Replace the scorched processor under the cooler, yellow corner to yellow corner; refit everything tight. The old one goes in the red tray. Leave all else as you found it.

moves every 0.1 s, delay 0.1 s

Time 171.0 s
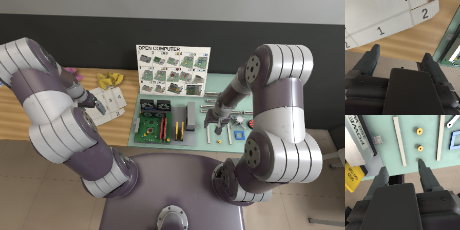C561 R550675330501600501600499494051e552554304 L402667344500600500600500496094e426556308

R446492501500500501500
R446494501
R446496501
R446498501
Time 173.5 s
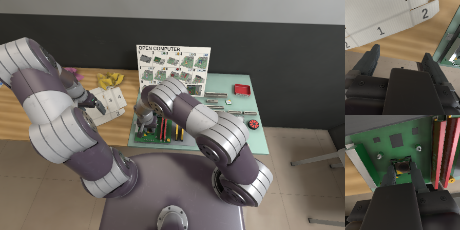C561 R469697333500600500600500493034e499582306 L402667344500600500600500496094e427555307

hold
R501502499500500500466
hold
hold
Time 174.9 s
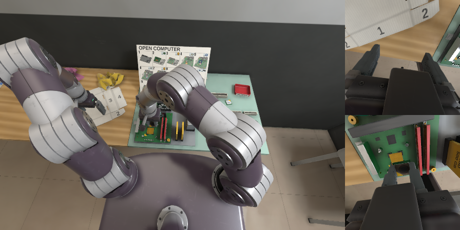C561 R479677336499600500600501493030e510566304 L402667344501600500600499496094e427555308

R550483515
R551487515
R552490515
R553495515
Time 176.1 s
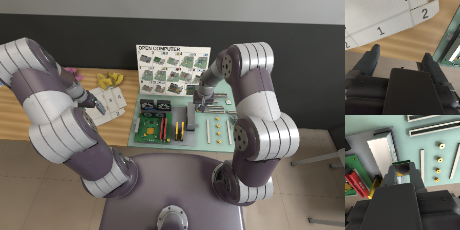C561 R541676357499600500600501495030e544562316 L402667344500600500600500496094e426556307

R553510516
R553510516
R552510516
R552510516
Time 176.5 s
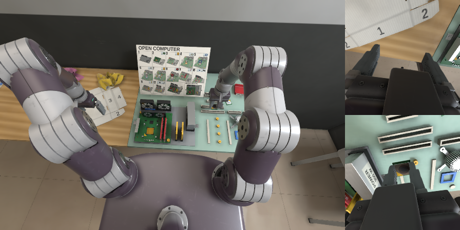C561 R565681365500600500600500496030e559569322 L402667344500600500600500496094e426556307

R552511516501500500500
R552511516
R552510516
R549510515
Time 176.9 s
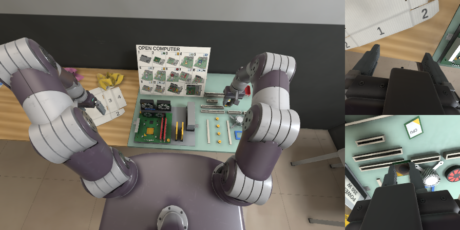C561 R584685371499600500600501495030e569576325 L401667344500600500600500496094e426555307

R545509514
R536507510
R525504506
R512502503
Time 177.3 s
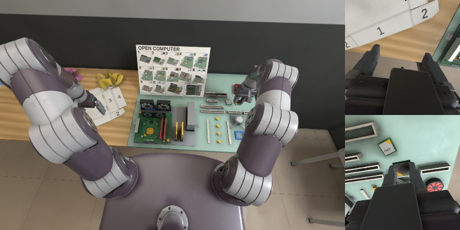C561 R601689376499600500600501496030e579586327 L401667344500600500600500496094e426555307

hold
hold
R500498499
hold
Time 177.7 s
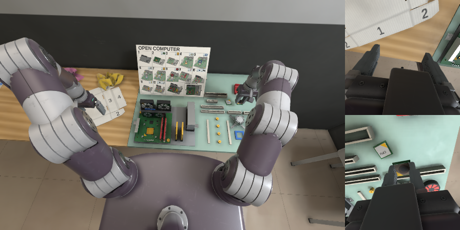C561 R603689377500600500600500496030e581588327 L401667344500600500600500496094e426555307

hold
hold
R499499499
hold
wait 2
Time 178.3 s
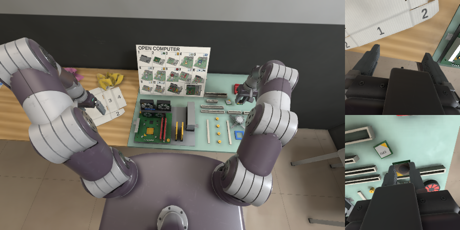C561 R603689377500600500600500496030e581588327 L401667344500600500600500496094e426555307

B504499500
B514496499
B528492498
B541488498
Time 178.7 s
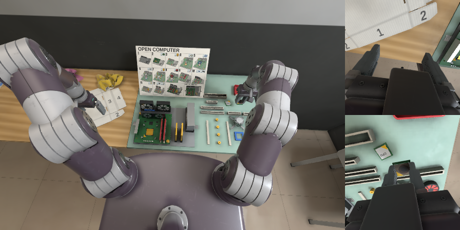C561 R603688378500600501600500496030e581588328 L402667345501600501600499496094e426556308

B550485498
B552485497
B548486497
B538489498
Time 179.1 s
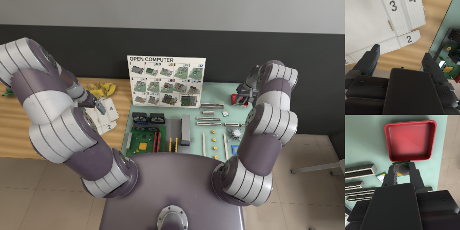C561 R602690377500600500600500496030e579588323 L401667344500600500600500496094e424556303

B525492499
B511497499
hold
hold
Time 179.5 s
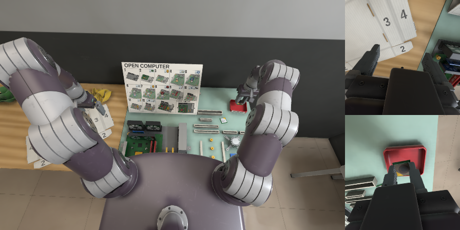C561 R602689376500600500600500496030e580587326 L401667343500600500600500496094e425555306

R499499500
hold
hold
hold
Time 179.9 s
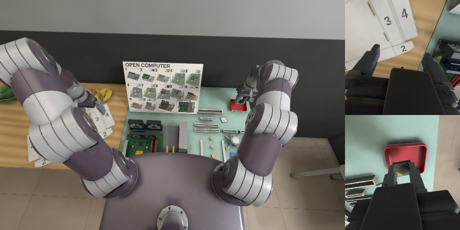C561 R603689377500600500600500496030e581588327 L401667344500600500600500496094e426556307

hold
hold
hold
R503510497
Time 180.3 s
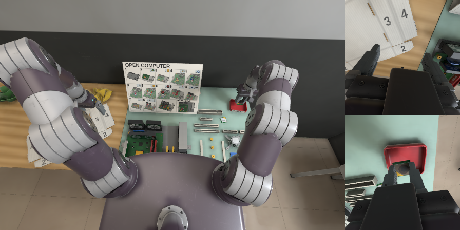C561 R603689377500600500600500496030e581588327 L401667344500600500600500496094e426555307

R506520496
R506525496
R503522498
R500517499
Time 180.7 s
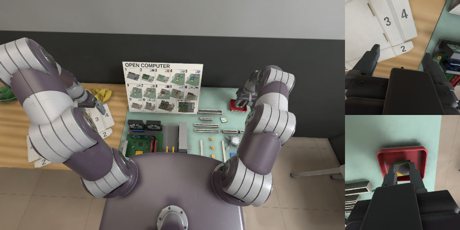C561 R604699376499600500600501496030e582596328 L401667344500600500600500496094e426555307

R499511499500500499500
R500505499
R500501499
hold
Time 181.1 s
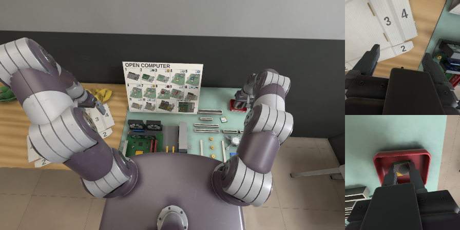C561 R605701376500600500600500496030e583598329 L402667344500600500600500496094e426555307

hold
R500501499500500500514
hold
hold
hold
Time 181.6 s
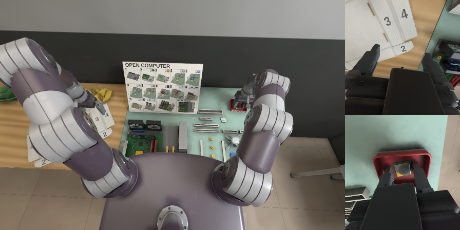C561 R604702376500600500600500496044e582598329 L401667344500600500600500496094e426556307

R500492498
R500481498
R496470496
R490463491500498500500
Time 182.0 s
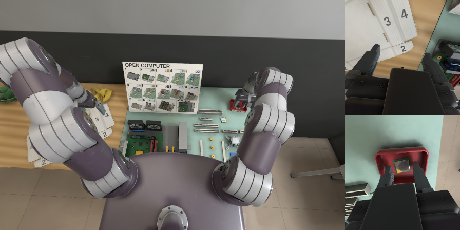C561 R604695376500600500600500496044e582592327 L401667344500600500600500496094e426555307

R480469482500495500500
R469484471500491501500
R462495465499489501500
R461499463499489500500
